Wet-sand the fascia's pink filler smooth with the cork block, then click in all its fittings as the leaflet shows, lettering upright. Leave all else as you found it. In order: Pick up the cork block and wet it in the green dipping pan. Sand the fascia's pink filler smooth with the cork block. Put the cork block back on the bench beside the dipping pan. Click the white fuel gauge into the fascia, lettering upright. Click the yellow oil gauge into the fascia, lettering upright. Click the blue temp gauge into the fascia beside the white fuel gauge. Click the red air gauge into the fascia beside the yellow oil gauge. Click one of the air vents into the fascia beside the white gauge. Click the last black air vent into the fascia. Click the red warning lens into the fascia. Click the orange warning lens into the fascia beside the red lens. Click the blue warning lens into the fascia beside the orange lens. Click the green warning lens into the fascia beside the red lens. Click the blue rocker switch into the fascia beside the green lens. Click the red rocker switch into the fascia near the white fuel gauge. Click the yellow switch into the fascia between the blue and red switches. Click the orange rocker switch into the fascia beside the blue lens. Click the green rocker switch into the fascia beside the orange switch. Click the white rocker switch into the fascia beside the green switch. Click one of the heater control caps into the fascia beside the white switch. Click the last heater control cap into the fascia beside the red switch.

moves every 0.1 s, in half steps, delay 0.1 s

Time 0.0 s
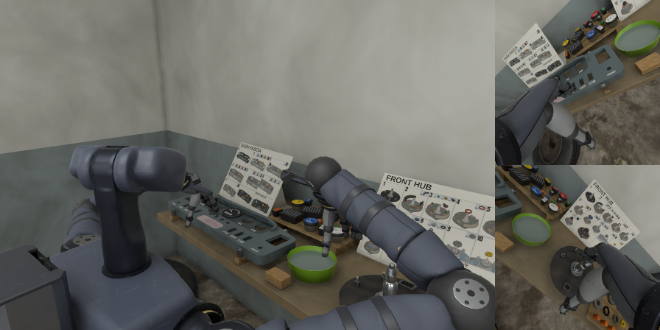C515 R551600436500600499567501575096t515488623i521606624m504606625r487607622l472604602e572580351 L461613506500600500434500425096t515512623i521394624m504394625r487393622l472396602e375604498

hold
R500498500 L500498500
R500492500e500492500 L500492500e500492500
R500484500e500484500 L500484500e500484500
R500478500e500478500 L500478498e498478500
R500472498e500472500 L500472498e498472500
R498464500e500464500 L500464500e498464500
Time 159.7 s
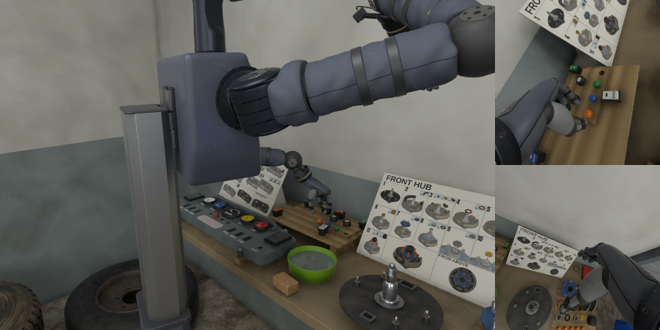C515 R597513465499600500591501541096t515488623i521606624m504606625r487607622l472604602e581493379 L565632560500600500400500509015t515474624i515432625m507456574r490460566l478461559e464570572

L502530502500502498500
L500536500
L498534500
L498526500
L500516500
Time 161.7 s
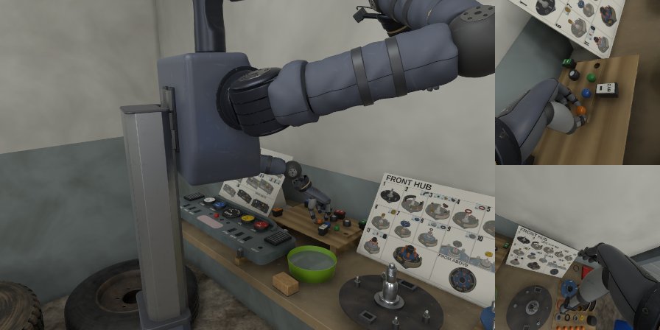C515 R597513465499600500591501541096t515488623i521606624m504606625r487607622l472604602e581493379 L565642560500600500401500510006t515468624i515437625m507456568r490460561l479461555e465573569

Lm500500497r500499498l500499498
L500494500
L500472500
L496450500
L472440502
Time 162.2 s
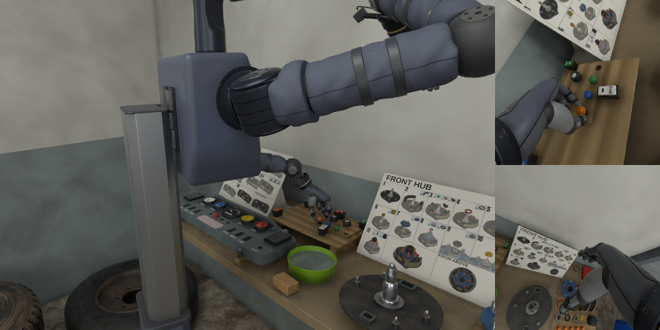C515 R597513465499600500591501541096t515488623i521606624m504606625r487607622l472604602e581493379 L565636560501600500401501510007t515468624i516437625m507456565r490459559l479460553e463571571

L444444507
L408466510t501495499i500506499r500499499
L383488512t501493498i501507498l500499499
L371500513t501492498i501509498m500499499r500499498
L371500513500498502500t501490497i501510497m500499498l500499498
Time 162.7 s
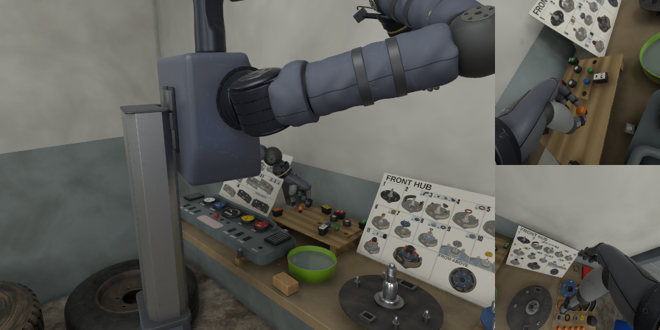C515 R597513465499600500591501541096t515488623i521606624m504606625r487607622l472604602e582493379 L540628563501600500401501510006t515468624i516438625m507456565r490458558l478459552e441556579

L371500513t501489497i501511497r499499498
L379500512t501488496i502512496
L408500510
L438502505t501487496m500500499
L450502504t501489497i502510497e497444512
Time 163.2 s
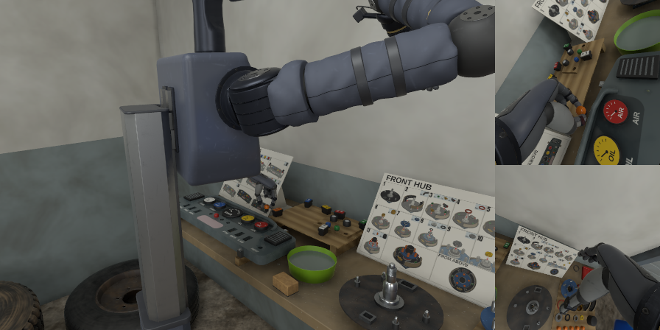C515 R597513465499600500591501541096t515488623i521606624m504606625r487607622l472604602e581493379 L512628566500600501400500509006t515468624i515438625m507455563r490457556l478458551e426532584

L452500506t501494499i501506499e503446512
L452500506t500495499i500505499m500500501l500500501e505446512
L456500506m500501502r500500501e513454513
L466500507e521458514
L478500500r500500501l501501501e525466512
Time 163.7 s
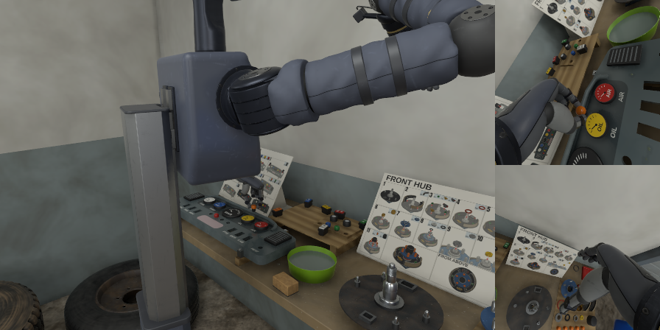C515 R597513465499600500591501541096t515488623i521606624m504606625r487607622l472604602e582493379 L501629568500600501400500510007t515468624i515437625m507456564r490458557l478458552e429519587

L484500497e519474508
L480498500
L478498502
L480498504
L478500502
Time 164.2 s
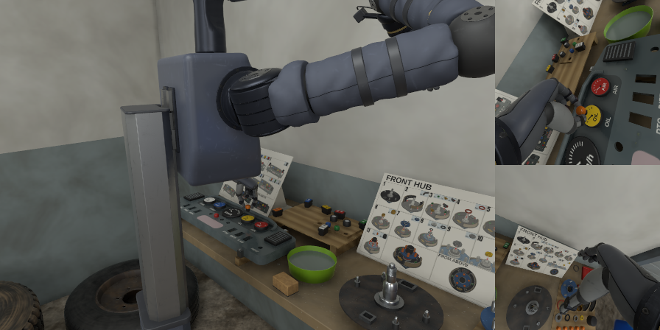C515 R597513465499600500591501541096t515488623i521606624m504606625r487607622l472604602e581493379 L496628568500600501400500509007t515468624i515437625m507456564r490458558l478459552e432513588

L478500502
L478500502
L480500502
L480500504
L462500505
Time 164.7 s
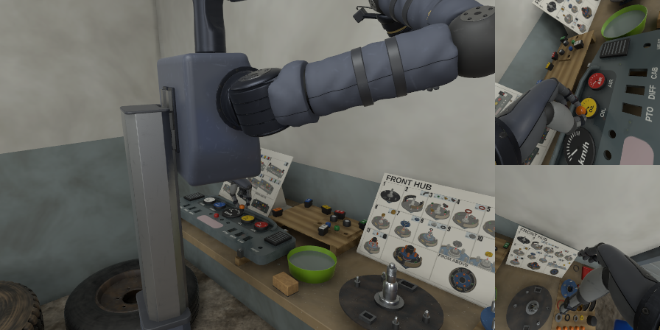C515 R597513465499600500591501541096t515488623i521606624m504606625r487607622l472604602e581493379 L490628569500600501400500509007t515468624i515437625m507456564r490458558l478459552e433510588

L424500508
L404508508
L422524507i501507498m499500501r500500501
L450536504i501506498
L478536502
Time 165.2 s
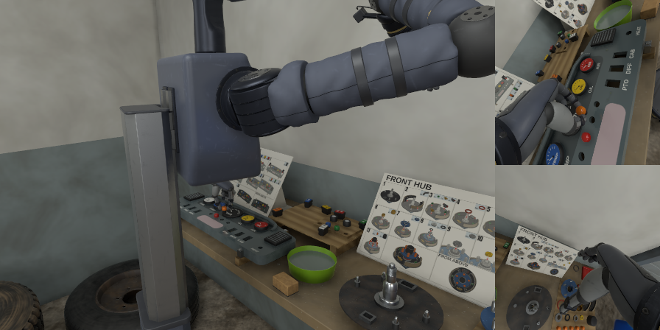C515 R597513465499600500591501541096t515488623i521606624m504606625r487607622l472604602e581493379 L471633571500600501400500509006t515468624i515438625m506456565r490458558l478459553e433508588

L494526501
L500512500
hold
hold
hold
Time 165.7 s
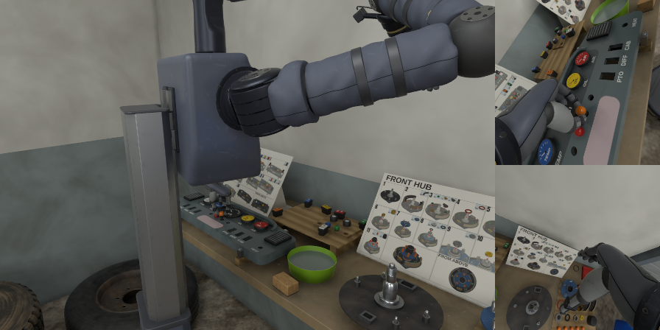C515 R597513465499600500591501541096t515488623i521606624m504606625r487607622l472604602e581493379 L470636571500600501400500509006t515468624i515437625m506456565r490458558l478459553e431512588

L500506504500500498500
L501510506500500496500
L500510504500500496500
L500506502
L500506500
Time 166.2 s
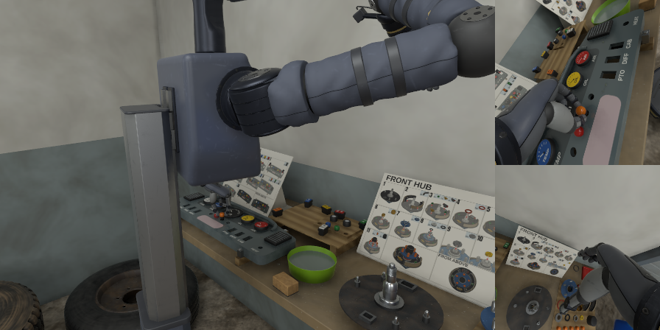C515 R597513465499600499591501541096t515488623i521606624m504606625r487607622l472604602e581493379 L471638572502600500400502509006t515468624i515437625m506456565r490458558l478459553e430514587

L500508500
L500510500
L500510500
L500508500
L500506500
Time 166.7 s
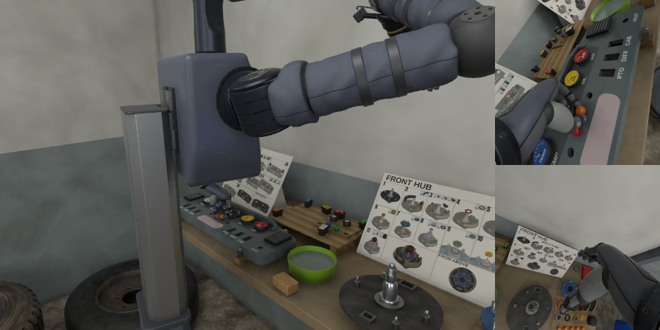C515 R597513465499600500591501541096t515488623i521606624m504606625r487607622l472604602e581493379 L471641572502600500400502509006t515468624i515438625m506456565r490458558l478459553e429517587

L500504500
hold
hold
Lt500497499i500503499
Lt500499500i500501500
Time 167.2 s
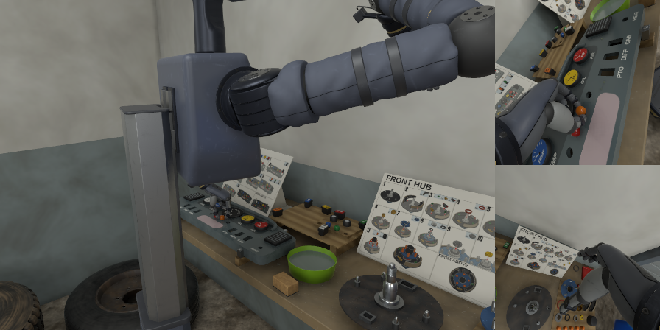C515 R597513465499600500591501541096t515488623i521606624m504606625r487607622l472604602e581493379 L471641572502600500400502509007t515468624i515437625m506456565r490458558l478459553e428517587

Lt500502500i500499500
Lt500503500i500497500
Lt500504500i500496500
hold
Lt500504500i500499500
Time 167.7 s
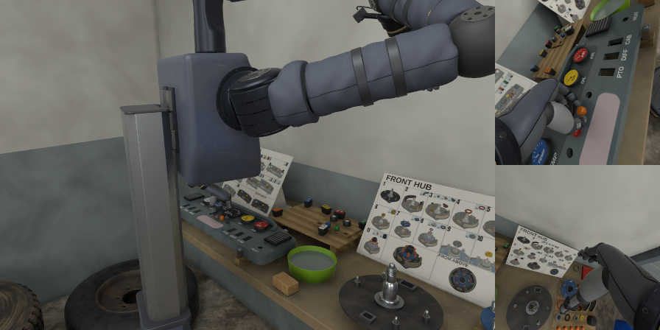C515 R597513465499600500591501541096t515488623i521606624m504606625r487607622l472604602e581493379 L471641572502600500400502509012t515471624i515433625m506456565r490458558l478459553e428517587

hold
L500488500
L500466500
L500462500m500500502r500500502l500500502
Li500499500m500499504
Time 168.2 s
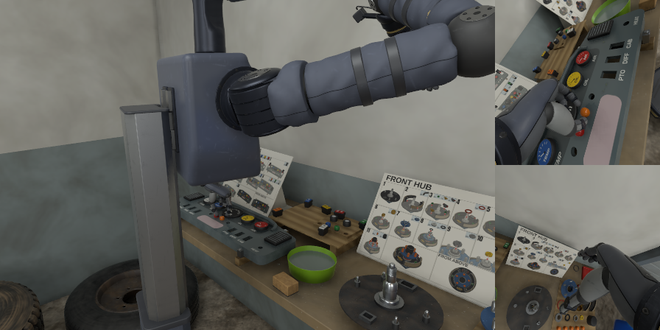C515 R597513465499600499591501541096t515488623i521606624m504606625r487607622l472604602e581493379 L471636572502600501400502509015t515474624i515433625m506456566r490458559l478459553e431511588

L502498498498500502500t500496500i500504500m500500509r500502507l500502507
L500504498
L500504500500500502500i500505500l501501504
Lt500497500i500505500m500500501
L500504498i500505500
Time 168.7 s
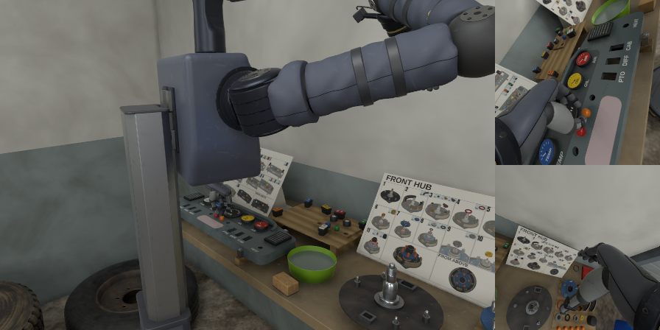C515 R597513465499600499591501541096t515488623i521606624m504606625r487607622l472604602e581493379 L471636572500600500400500509008t515470624i516438626m506456574r490460566l479461560e431512588

L500508498t500497501i500505500
L500514500t500497501i501504500
L500518500t500496500
L500518500t500495500i500502500
L498516500t500493498i501507498m500500499r500500499l500500499
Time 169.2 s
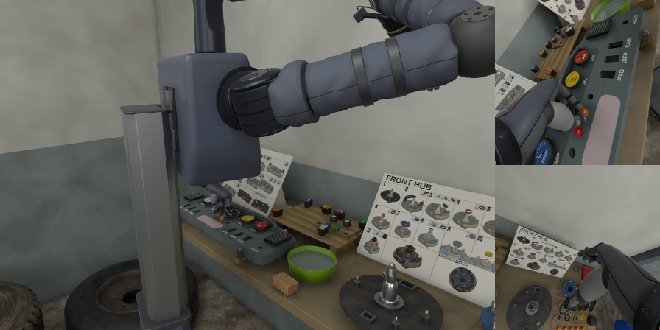C515 R597513465499600500591501541096t515488623i521606624m504606625r487607622l472604602e581493379 L471639572501600500400501509002t515467625i516443626m506456574r490460566l479461560e429515587

L496516500t501492498i501507498m500500498r500500498l500499498
L496516500t501492497m500500497r500500497
L496516500m500500497l500499498
Lr500500498
Lm500500498l501500498
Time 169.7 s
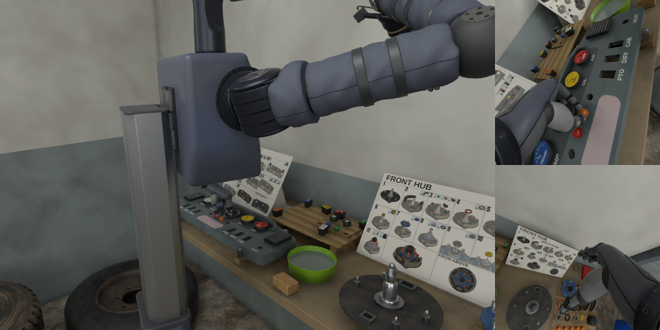C515 R597513464499600500591501541096t515488623i521606624m504606625r487607622l472604602e581493379 L471639572501600501400501509002t515467624i516445625m506456571r490460563l478460557e429516587

hold
hold
L496490500t500496499i500503499l500500501
L502464500t500501500i500501500m500500501
L530446495500500500500t500505501i500496501
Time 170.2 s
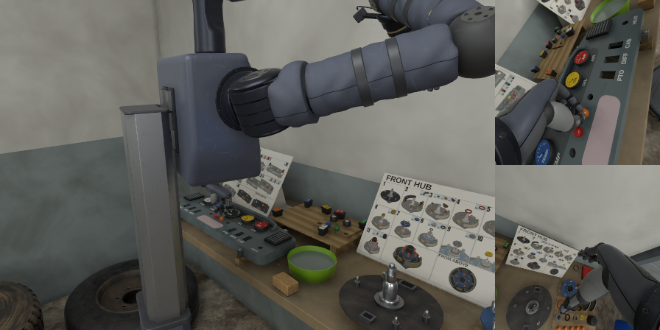C515 R597513465499600499591501541096t515488623i521606624m504606625r487607622l472604602e581493379 L471636572500600500400500509000t515464624i517447624m506456570r490460562l479460557e431512588

L557444489t500512501i499485501m500500502r500500502l500500501
L575464486t500508500m500500502l500500502
L581486483i499490500m500500502r500500502
L581498485m500500502r500500502e492536501
L563500489r500500502
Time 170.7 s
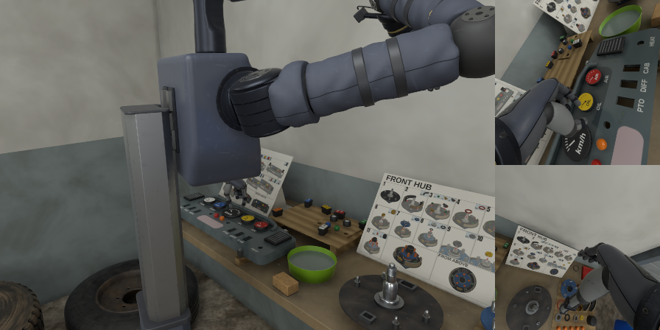C515 R597513464499600500591501541096t515488623i521606624m504606625r487607622l472604602e581493379 L491628568501600501400500509015t515475624i516432625m506456573r490460565l478460559e433510588

L542502492m500500501l501501501
L534500493
L532500493m500500501
L532500493
L532500495
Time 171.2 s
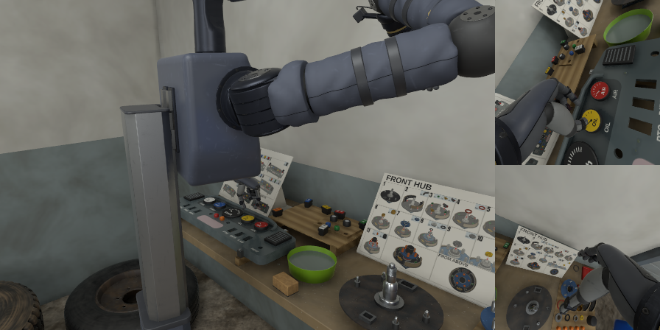C515 R597513465499600500591501541096t515488623i521606624m504606625r487607622l472604602e581493379 L500628566500600500400500509016t515475624i516432625m506456574r490460566l479461560e429518587

L532500495
L536500495
L553502491
L573502486e503582484
L587500483e512596479
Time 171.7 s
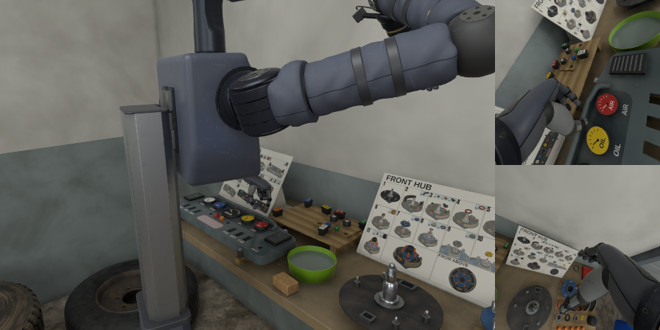C515 R597513465499600499591501541096t515488623i521606624m504606625r487607622l472604602e582493379 L514628564501600500400501509016t515475624i516432625m506456574r490460566l479461560e427533584

L601500481e536604479
L619498478e562608479
L628498475
L631498477
L629500477500500500500
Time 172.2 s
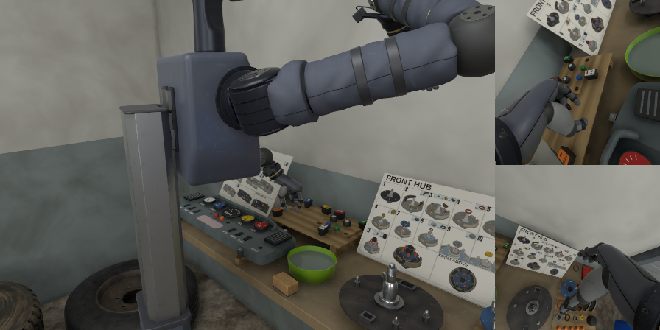C515 R597513465499600499591501541096t515488623i521606624m504606625r487607622l472604602e581493379 L545628557500600500400500510016t515475624i516432625m506456574r490460566l479461560e445561577

L625500477
L609502479
L589504484
L553514491
L520522496
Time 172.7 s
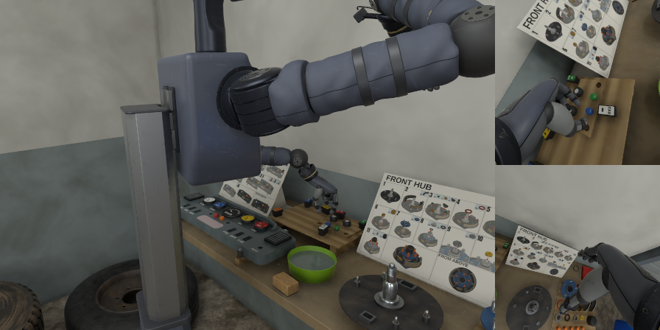C515 R597513465499600500591501541096t515488623i521606624m504606625r487607622l472604602e581493379 L572630552500600500400500510016t515475624i516432625m506456574r490460566l479461560e470572569

L500518500
hold
hold
hold
L500516500
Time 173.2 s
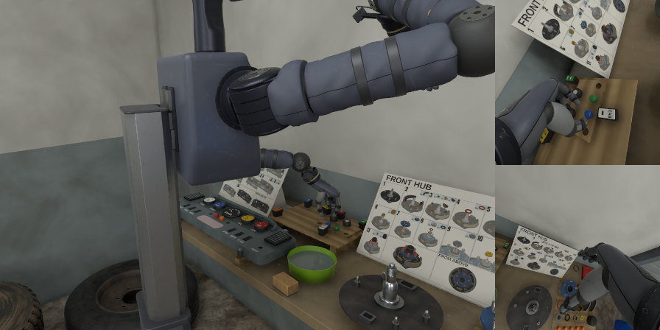C515 R597513465499600500591501541096t515488623i521606624m504606625r487607622l472604602e582493379 L572632552500600500400500510016t515475624i516432625m506456574r490460566l479461560e470573568

L498532500
L498538500
L500534500
L500526500
L500518500
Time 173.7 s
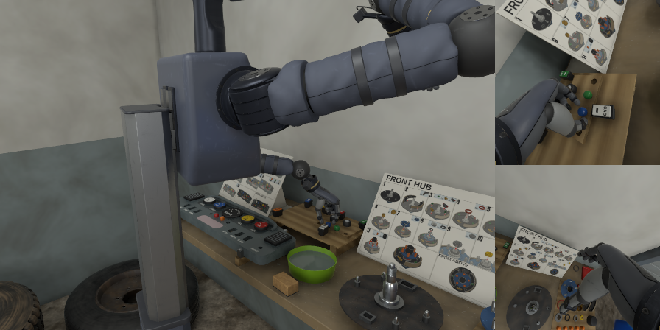C515 R597513465499600500591501541096t515488623i521606624m504606625r487607622l472604602e581493379 L572641552500600500400500510016t515475624i516432625m506456574r490460566l479461560e470575566

L500508500
hold
hold
Lt500496500i500505500
hold
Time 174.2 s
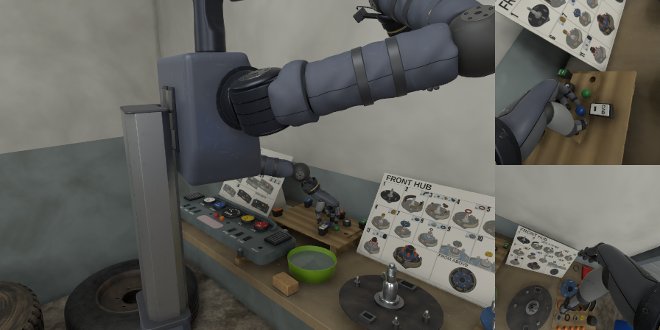C515 R597513465499600500591501541096t515488623i521606624m504606625r487607622l472604602e581493379 L572642552500600500400500510015t515474624i516433626m506456574r490460566l479461560e471575565

Lt500496500i500505500
Lt500496500i500504500
hold
Li500504499
Lt501494498i501509497m500500497r500500498l500499498
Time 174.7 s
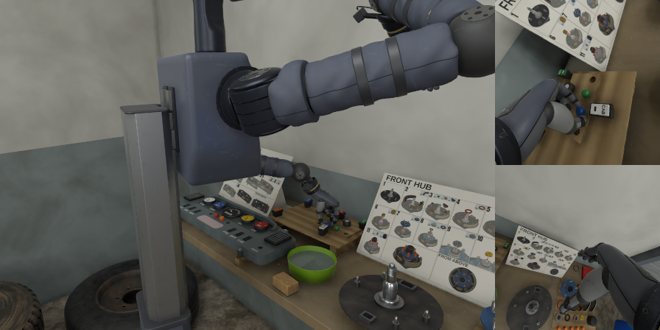C515 R597513465499600500591501541096t515488623i521606624m504606625r487607622l472604602e581493379 L572642552500600500400500510008t515470624i515437626m506456574r490460566l479461560e471575565

Lt501489496i502513495r500500497l501500497
Lt501488496m500500497r500500497l501500497
Lt501487496i502513496m500500497r500500497l501500497
Lt501488497m500500497r500500497
Lm500500497r500500497l500500498
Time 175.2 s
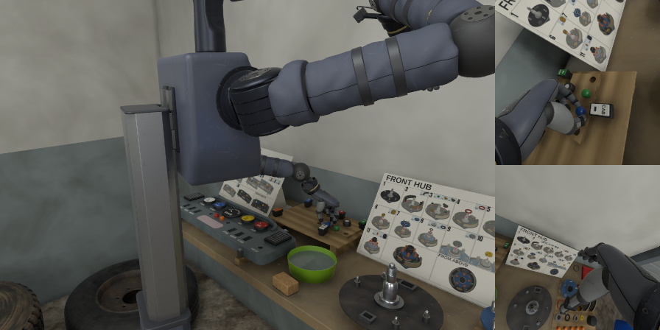C515 R597513465499600500591501541096t515488623i521606624m504606625r487607622l472604602e581493379 L572642552500600500400500510006t515469624i515439625m507456570r490460562l479461555e471575565

Lm500500497r500500497l500500498
L500486500
L500462500m500500497r500499497l500499498
L486442501
L460438503m500500497
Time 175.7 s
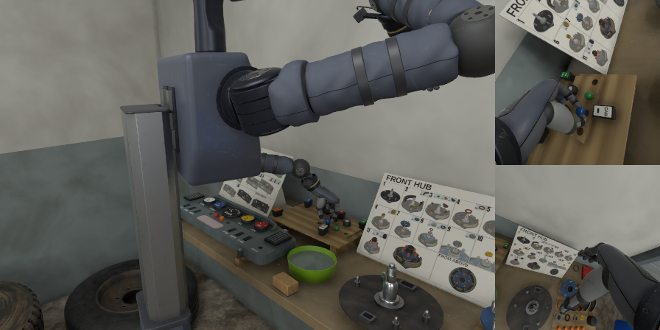C515 R597513465499600500591501541096t515488623i521606624m504606625r487607622l472604602e581493379 L571635552500600500400500510006t515469624i515439625m507456565r490459557l479460552e469573568

L426454508500500502500r500499499l500499499
L393478511
L375494515
L371500515m500499499r499499499l500499499
L371502513
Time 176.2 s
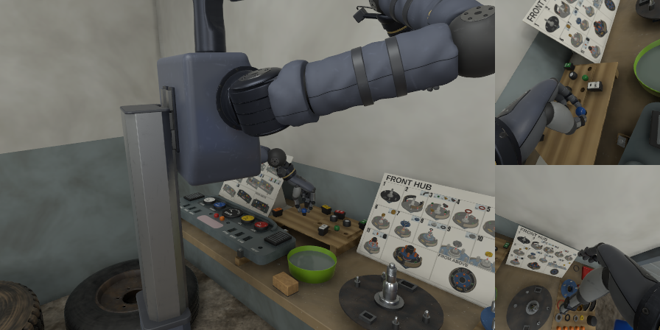C515 R597513465499600500591501541096t515488623i521606624m504606625r487607622l472604602e581493379 L543628556500600501400500509007t515469624i515439625m507455563r490458556l478458551e443561577

L371502513
L373500515
L373500515e446374527
L393500511e474386524
L428500506e493422517
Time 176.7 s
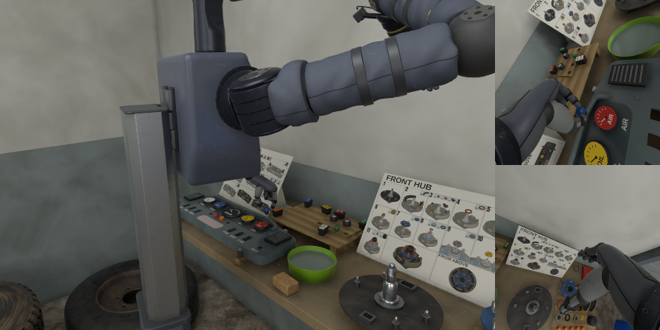C515 R596513465499600500591501541096t515488623i521606624m504606625r487607622l472604602e581493379 L509628560500600500400500510007t515469624i515439625m507455563r490458556l478458551e426531584

L454500504e503448512
L462500505e511458511
L462500505
L462500503
L462500501
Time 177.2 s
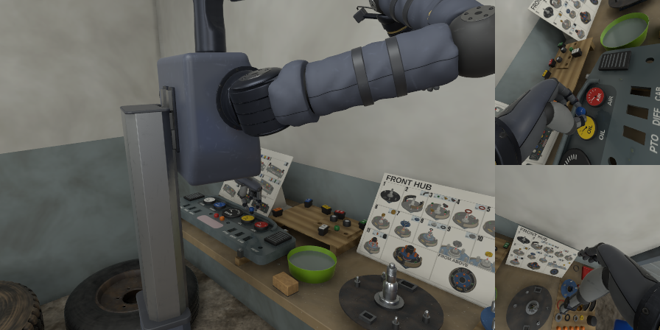C515 R597513465499600500591501541096t515488623i521606624m504606625r487607622l472604602e581493379 L498628561499600500400499510007t515469624i515439625m507455563r490458556l478458551e429518587

L454500504
L441498509
L430498508
L432508506
L440526505
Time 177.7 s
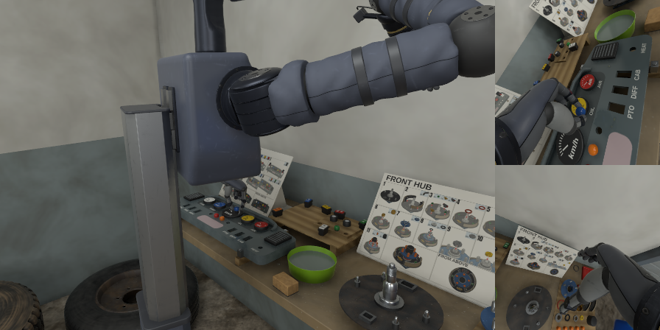C515 R597513465499600500591501541096t515488623i521606624m504606625r487607622l472604602e581493379 L482629563500600500400500510007t515469624i515439625m507455563r490458556l478458551e435508589

L456536504
L478534502
L496526502
hold
hold
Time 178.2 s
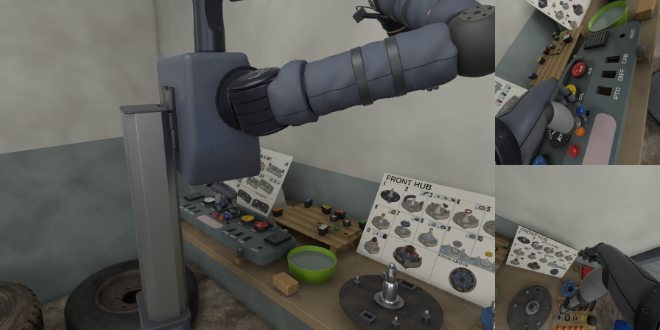C515 R597513465499600499591501541096t515488623i521606624m504606625r487607622l472604602e582493379 L477636564500600500400500509007t515469624i515439625m507455563r490458556l478458551e430515588

hold
hold
L502506500500500502500
L504510500t500488496r500499500
L502510500500500502500
